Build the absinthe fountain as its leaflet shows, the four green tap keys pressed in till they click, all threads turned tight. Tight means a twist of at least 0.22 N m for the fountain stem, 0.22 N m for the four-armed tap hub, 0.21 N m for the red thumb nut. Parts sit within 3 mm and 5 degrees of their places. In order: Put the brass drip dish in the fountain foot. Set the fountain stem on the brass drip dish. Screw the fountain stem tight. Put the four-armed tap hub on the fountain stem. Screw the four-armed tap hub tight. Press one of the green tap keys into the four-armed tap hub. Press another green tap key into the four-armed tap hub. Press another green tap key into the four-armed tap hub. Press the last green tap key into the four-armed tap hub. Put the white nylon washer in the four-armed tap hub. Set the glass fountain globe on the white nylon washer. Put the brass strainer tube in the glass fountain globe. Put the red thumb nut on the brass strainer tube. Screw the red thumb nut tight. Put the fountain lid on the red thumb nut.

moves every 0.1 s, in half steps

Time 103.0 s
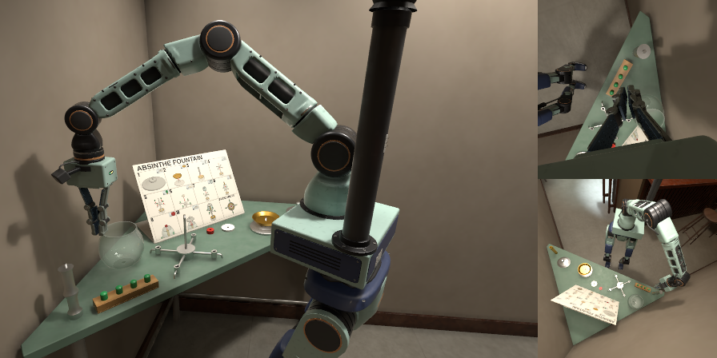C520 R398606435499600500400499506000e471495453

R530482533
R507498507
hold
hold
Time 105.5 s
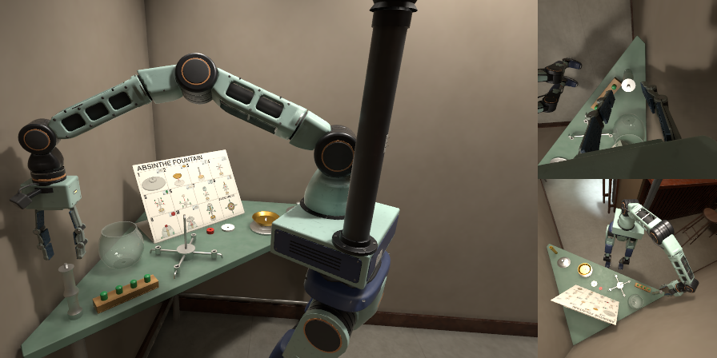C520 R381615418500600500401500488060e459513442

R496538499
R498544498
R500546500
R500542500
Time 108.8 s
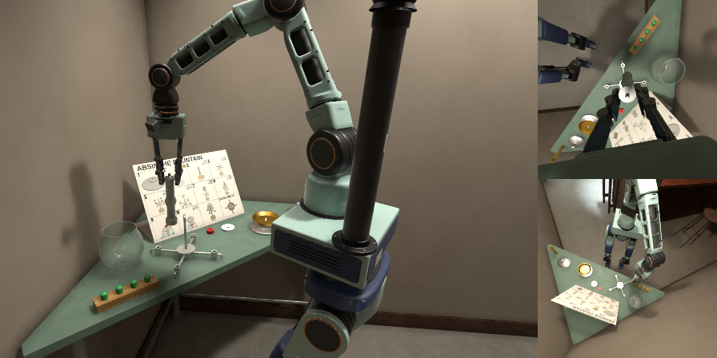C520 R434583472499600500400499491032e510469463

R571476574500506498500
R573492578502510498500
R575512578502510498500
R573524574500510500500
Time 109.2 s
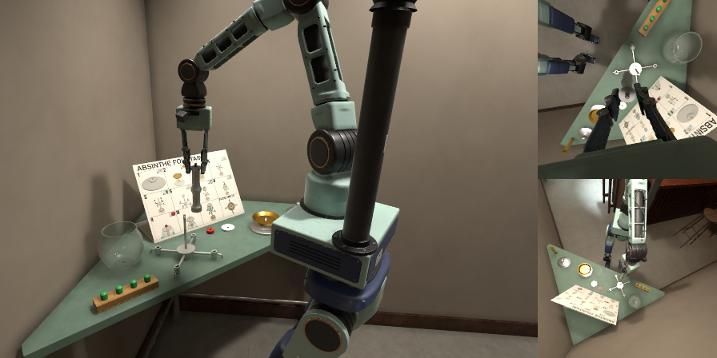C520 R450582488500600500400500497032e520466462

R573532576500510500500e529502523
R571532574502510498500
R571532574502510498500
R571532574500510500500
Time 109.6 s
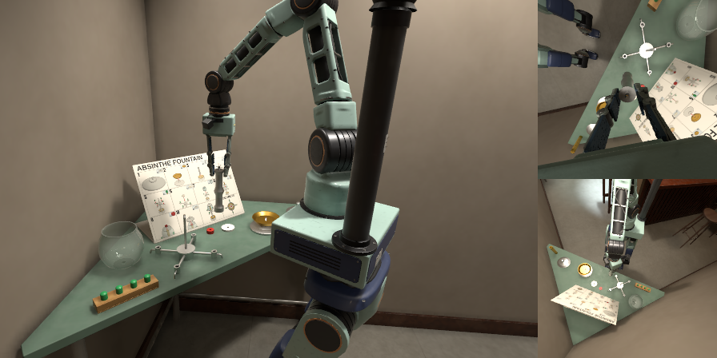C520 R464588502500600500400500503032e526467468

R572534572500510500500
R573532574502510498500
R571532574502510498500
R570532573500510500500
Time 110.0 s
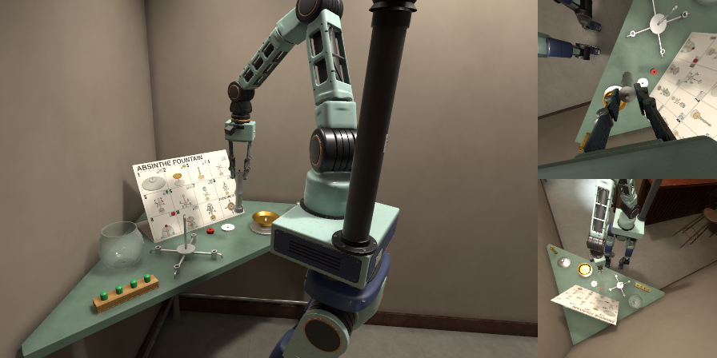C520 R479596518500600500401500511032e530470475

R575534574500510500500
R573532576502510500500
R573532574502510500500
R570532571502510500500
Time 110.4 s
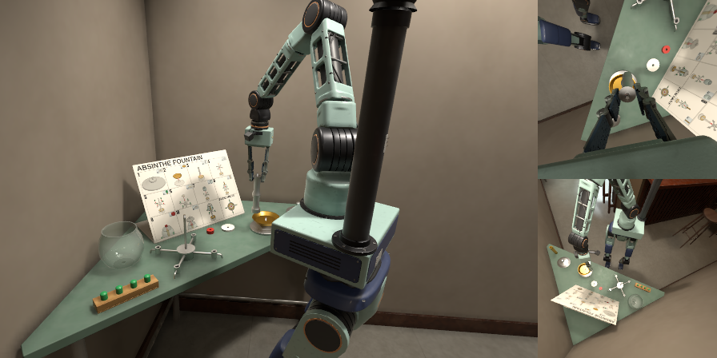C520 R497605536500600499402500519032e536475485

R555532555502508500500
R535532536
R515522518
R505512505500502500500
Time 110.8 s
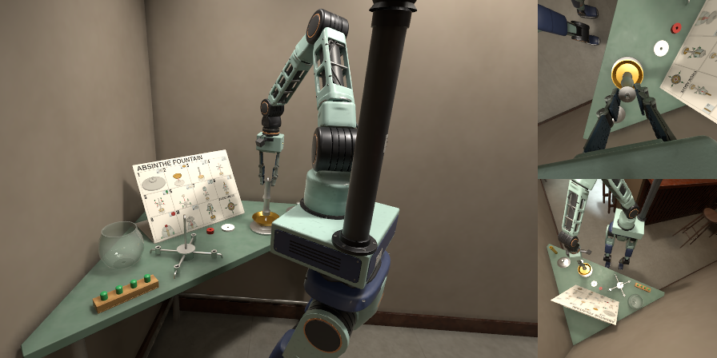C520 R506612545500600500403500523032e539480491

hold
hold
R500498500
hold
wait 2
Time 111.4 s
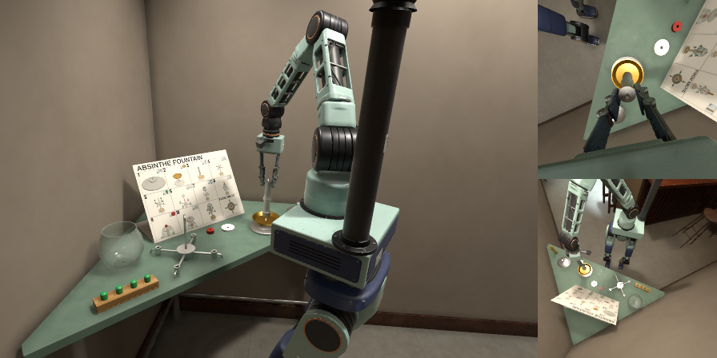C520 R506613545499600500403500524032e539480492

R500502500
R498508500
R498514500500500498500
R500514498
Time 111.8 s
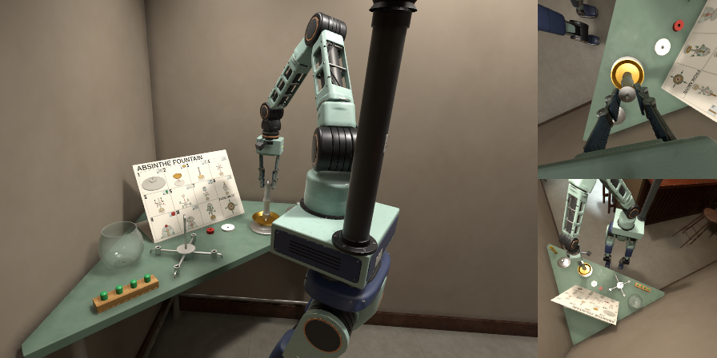C520 R506615545500600500403500524032e538482493

R500514498
R502512500
R502508500
hold
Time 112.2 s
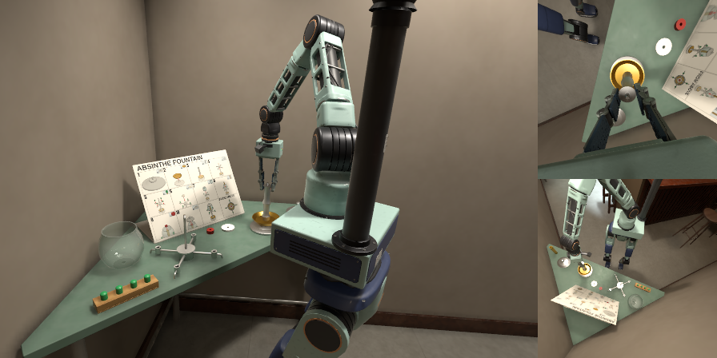C520 R506617545500600500403500523032e538483495

hold
R500500500500544500500
R500500500500588500500
R500500500500604500500
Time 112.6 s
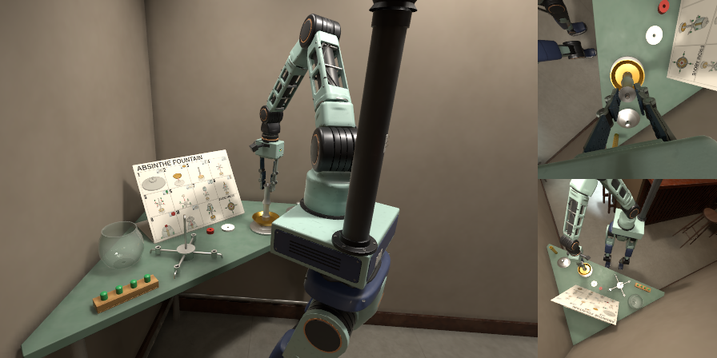C520 R506617545500600500421500561032e535482494

R500500500500604500500
R500500500502604500500
R498500500502602500500
R498500502500602500500
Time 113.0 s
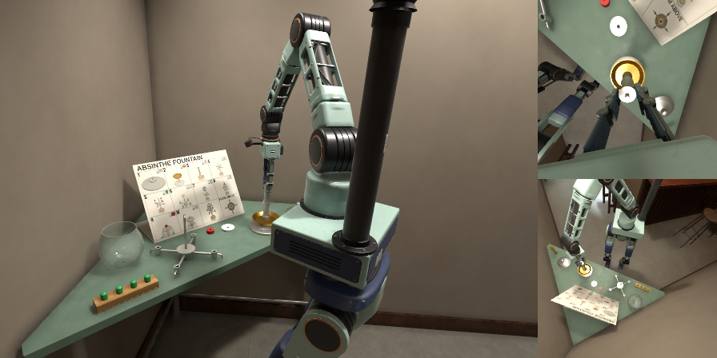C520 R506617545500600499488501599032e527481491

R498500502500606500500
R498500502502604500500
R498500502502602500500
R498500502500604500500
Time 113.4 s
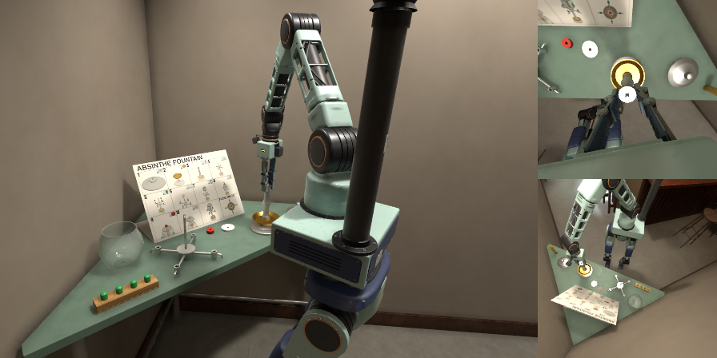C520 R506617545500600500554500584032e520481489

R498500502500604500500
R498498502500604500500
R498498502500604500500
R498498502500604500500
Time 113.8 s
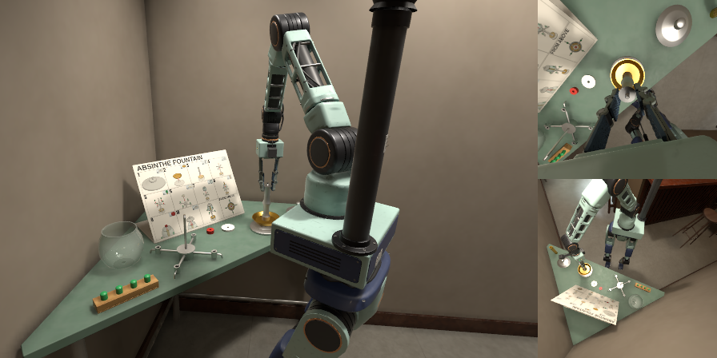C520 R506617545500600499599500512032e513482487

R498498502500606500500
R498498502502606500500
R498498502502604500500
R498498502500604500500
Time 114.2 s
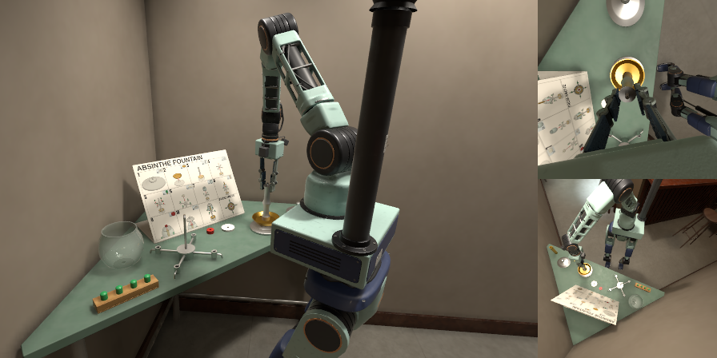C520 R506618545500600500578500438032e505484484

R498498502500604500500
R498498500500604500500
R498498500502606500500
R498498500502606500500e456520484
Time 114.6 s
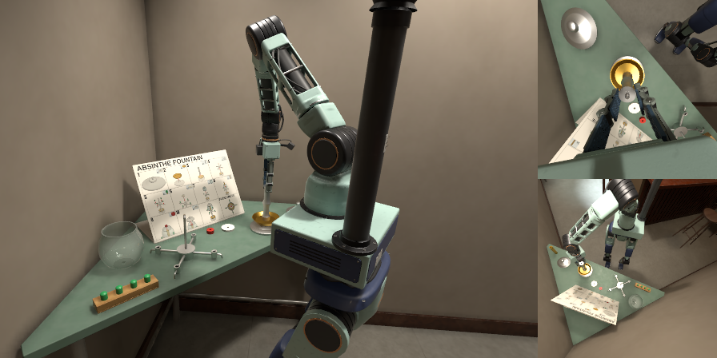C520 R506618545500600500510500401032e498487482

R498498500500604500500
R498498500500604500500
R498498500500596500500
R498498500500560500500
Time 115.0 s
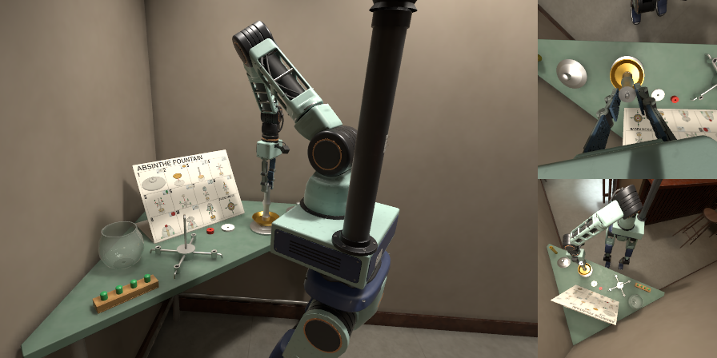C520 R506618545500600500442500419032e490491480

R498498500500522500500
hold
hold
R498500500500498500514
hold
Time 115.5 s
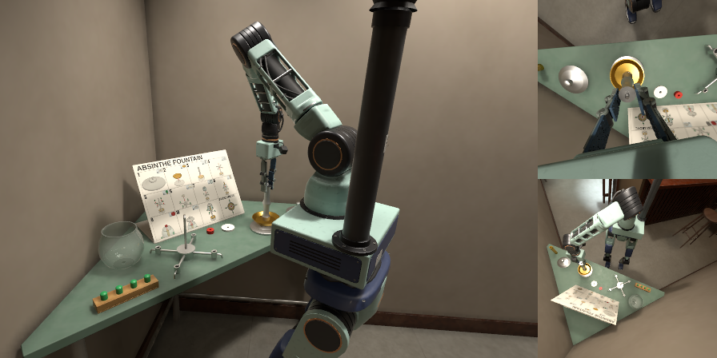C520 R506618545500600500438500421032e489492479

hold
hold
R500500498500500500500
hold
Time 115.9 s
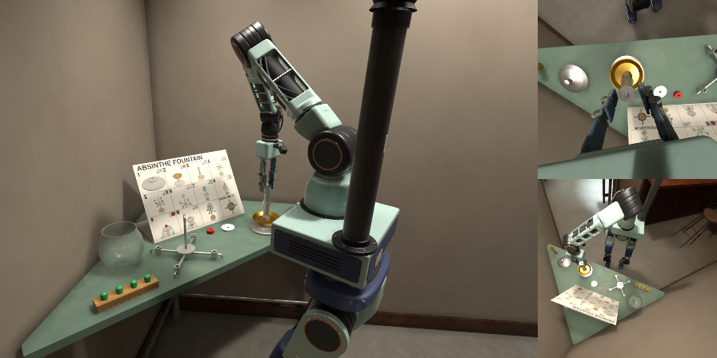C520 R506618545500600500439500421046e489492479

R500500500500476500500
R502502500500436500500
R502500500500406498500
R502500500500398498500
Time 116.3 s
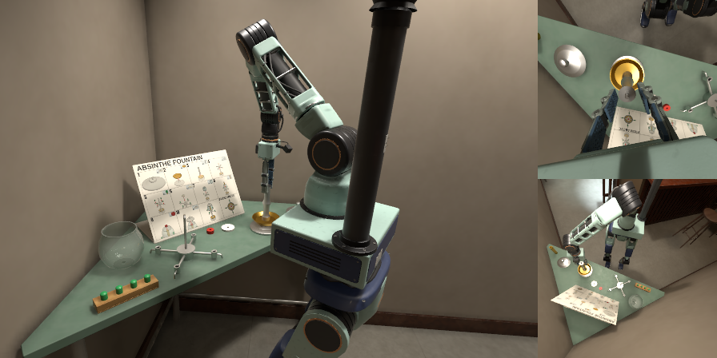C520 R506618545500600500476500403046e493490480

R500500500500398500500
R500500502500398500500
R502498500500396500500
R500498500500398500500
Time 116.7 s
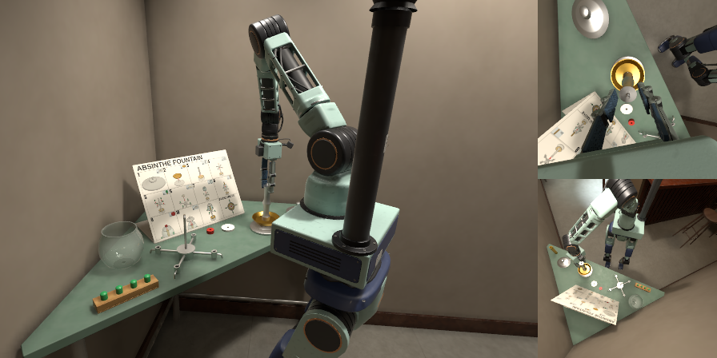C520 R506618545500600500543500410046e500486483

R500500500500398500500
R500500500500398500500
R502500500500396500500
R502500500500398500500
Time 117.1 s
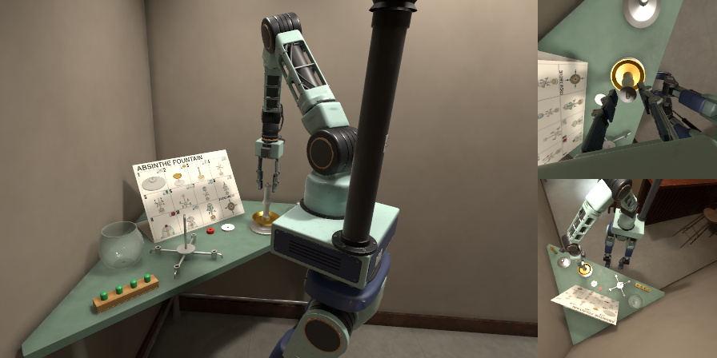C520 R506618545500600500597500475046e508483485

R500500500500396500500
R500500500500396500500
R502500500500398498500
R502500500500398498500
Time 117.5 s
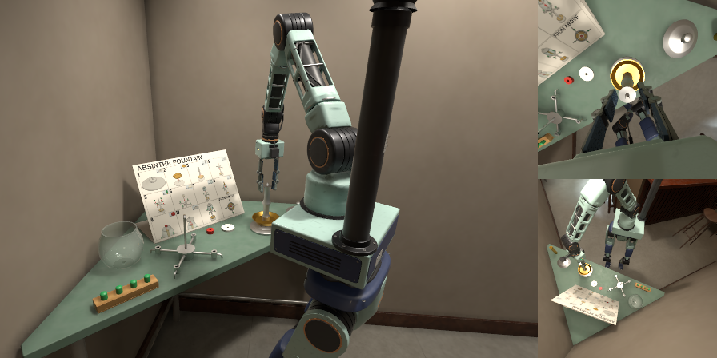C520 R506618545500600500587500550046e516482488

R500500500500396500500
R500500500500396500500
R500500500500396500500
R500500500500398500500
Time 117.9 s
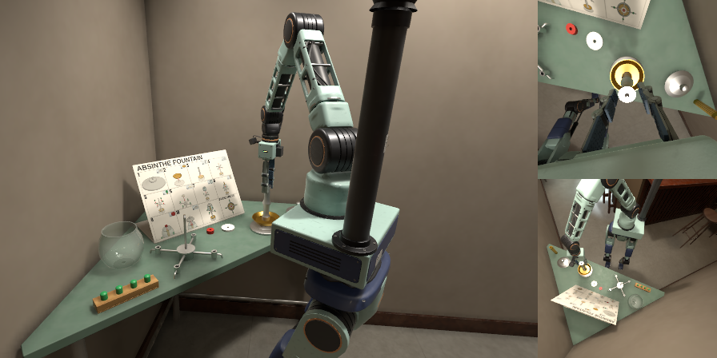C520 R506618545500600500525500597046e523481490

R502500500500398500500
R502500500500396498500
R500500500500398498500
R500502500500398500500e528504511
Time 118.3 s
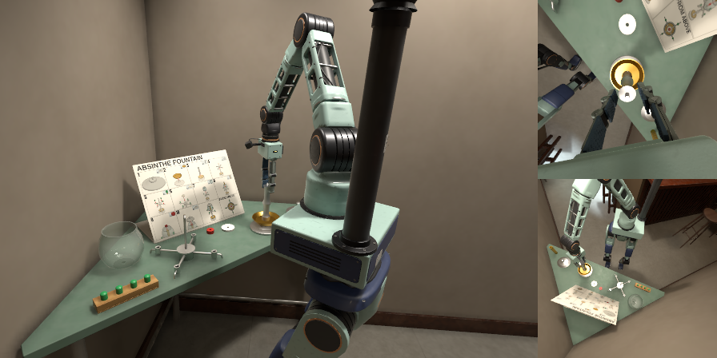C520 R506617545501600500450500587046e531482492

R500502500498396500500
R500500500500396500500
R500500500500420500500
R502500500500464500500
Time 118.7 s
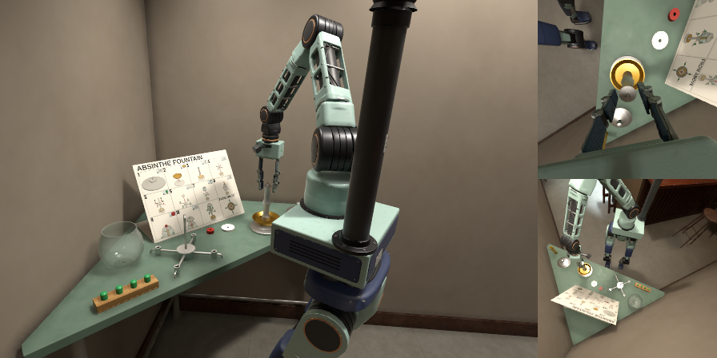C520 R506618545500600500406500533046e537483495

R500500500
hold
R500500500500500500460
R500500500500500500460
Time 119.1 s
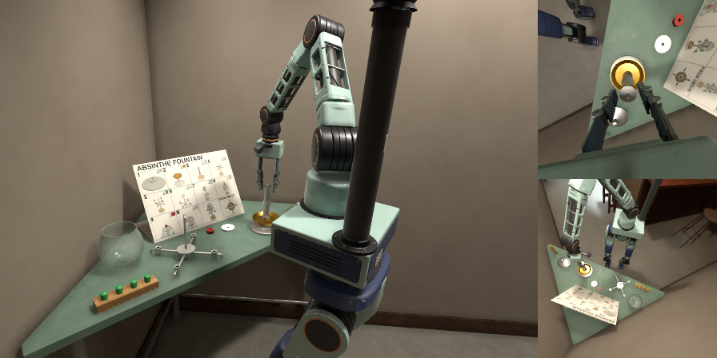C520 R506618545500600500404500529043e537483495

R500500500500500500460
R500500500500502500462
hold
hold
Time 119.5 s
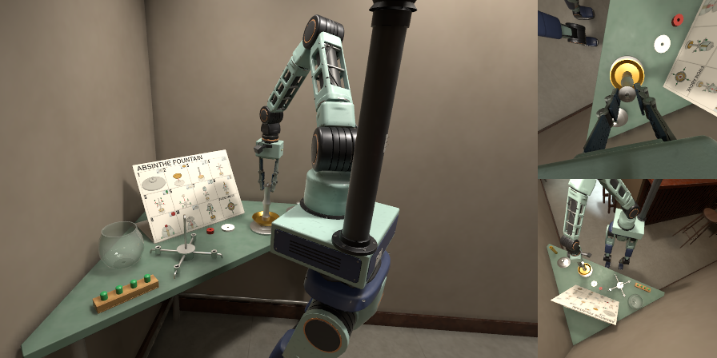C520 R506618545500600500404500529032e537483495

R502500500500522500500
R502500500500564500500
R502500500500596500500
R502500500500604500500
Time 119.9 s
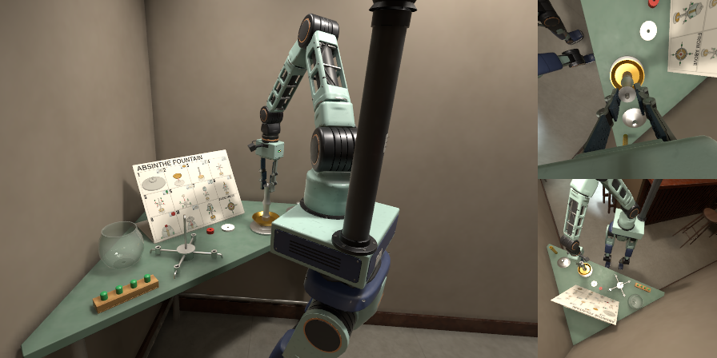C520 R506618545500600500431500572032e533482494

R502500500500606500500
R502500500500606500500
R500500500500606500500
R500500500500604500500
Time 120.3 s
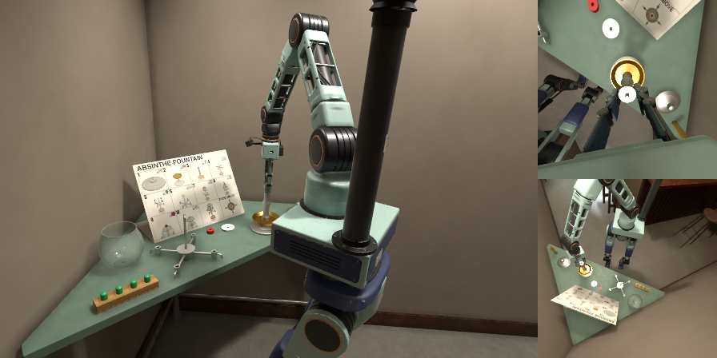C520 R506618545500600500503500600032e526481491

R500500500500606500500
R500500500500606500500
R500500500500604500500
R500500502500604500500
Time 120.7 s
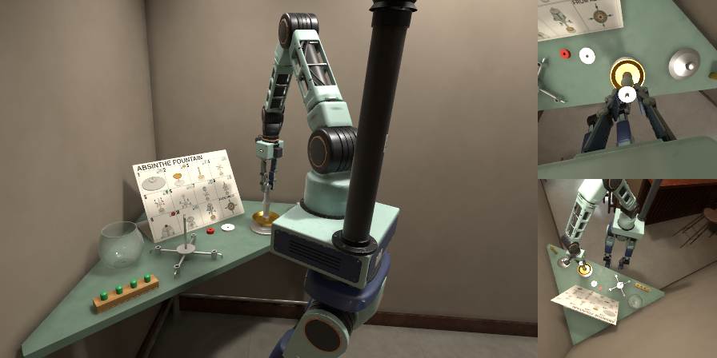C520 R506618545500600500566500575032e519481489

R500500502500604500500
R500500502500606500500
R500500502500604500500
R500500502500606500500
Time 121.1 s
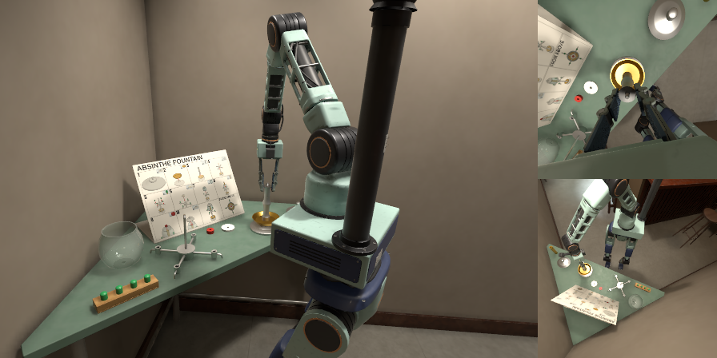C520 R506618545500600500600500506032e511482486

R500500502500606500500
R500500502500606502500
R500500502500604502500e461512485
R500500502500604500500
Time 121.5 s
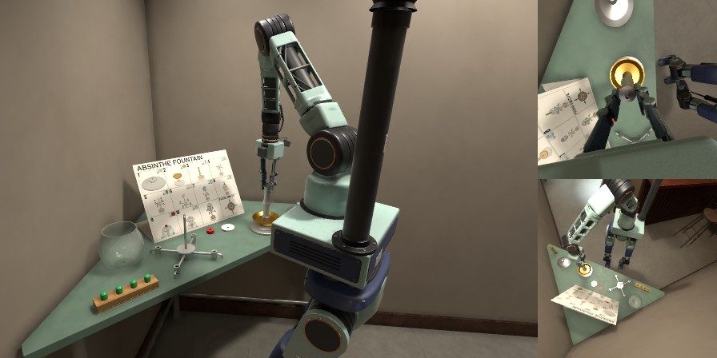C520 R506618545500600499567499426032e503485484

R500500502502604500500
R500500502502604500500
R500498502502604500500
R500498500502606500500
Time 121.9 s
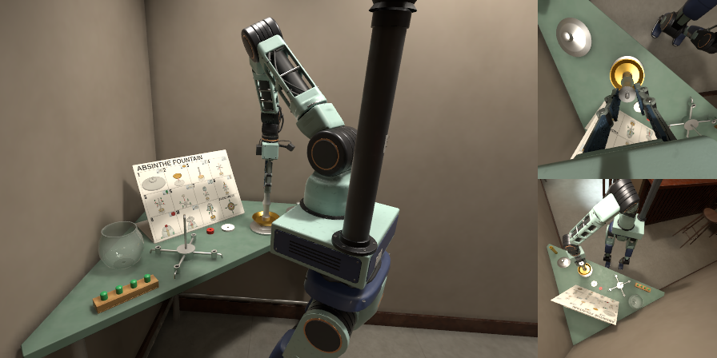C520 R506618545500600499494499400032e495488482

R500498500500604500500
R500498500500602500500
R500498500500582500500
R500498500500540500500
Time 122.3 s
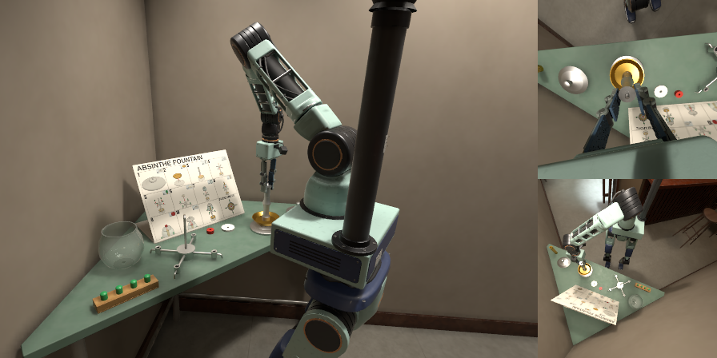C520 R506618545500600500437500422032e488492479

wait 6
R500496500
hold
hold
R500496500500500500514
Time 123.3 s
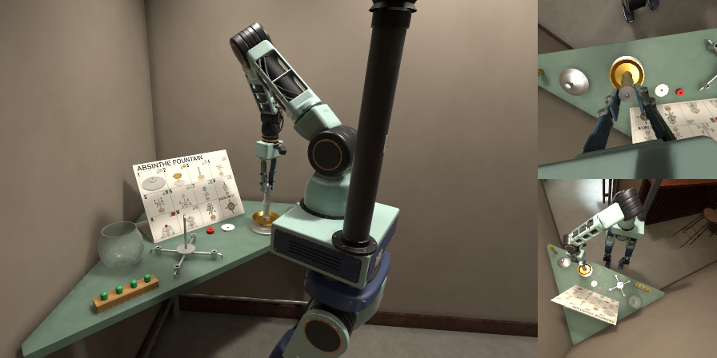C520 R506618545500600500434500425032e488493479

hold
hold
hold
R500502498500476498500
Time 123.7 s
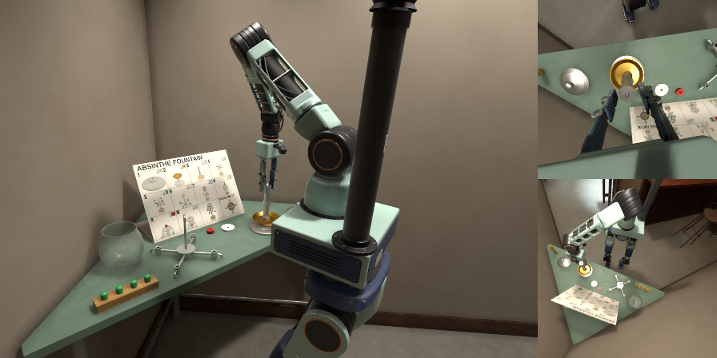C520 R506618545500600500436500423046e488492479

R500502498500434498500
R500500500500406500500
R502500502500398500500
R502500500500396500500
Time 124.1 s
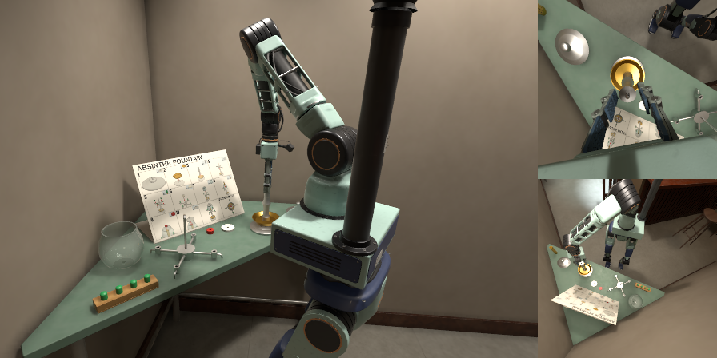C520 R506618545500600500500500400046e494489481

R500500500500396500500
R500500500500396500500
R500498500500396500500
R500498500500396500500
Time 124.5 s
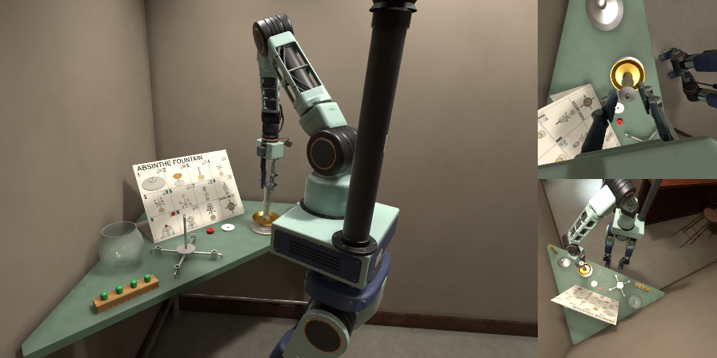C520 R506618545500600500571500430046e502485483

R500500500500396500500
R502500500500396498500
R500500500500396500500
R500500500500396500500
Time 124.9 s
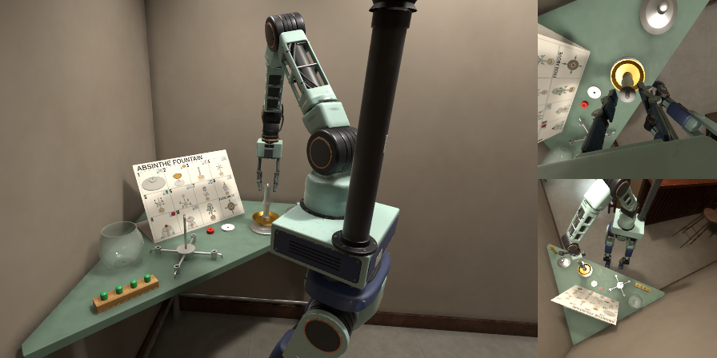C520 R506618545500600500600500501046e510483486

R502500500500396500500
R500500500500396500500
R500500500500398498500
R500500500500396498500
